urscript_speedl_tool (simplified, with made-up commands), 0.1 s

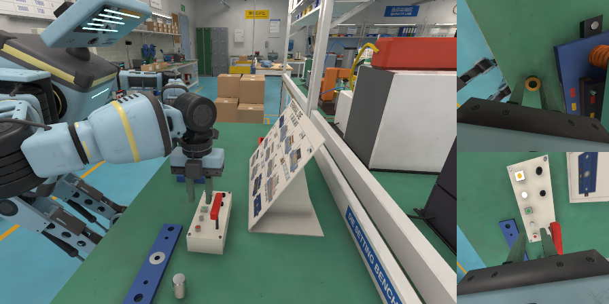R -66 333 467, 1 100 0, 99 -1 -12, 30. L -210 435 911, 0 100 -1, 80 -1 -59, 29. Base. Camera 449, 0 42 91, 100 0 0

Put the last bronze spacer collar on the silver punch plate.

right: speedl(in_tool([0.000, 0.000, 0.000, 0.00, 0.00, 0.00]), a=5)
right: rq_move(186)
left: speedl(in_tool([0.000, 0.000, -0.061, 0.00, 0.00, 0.00]), a=5)
left: rq_move(214)
set_base([0.000, 0.000, 0.00])
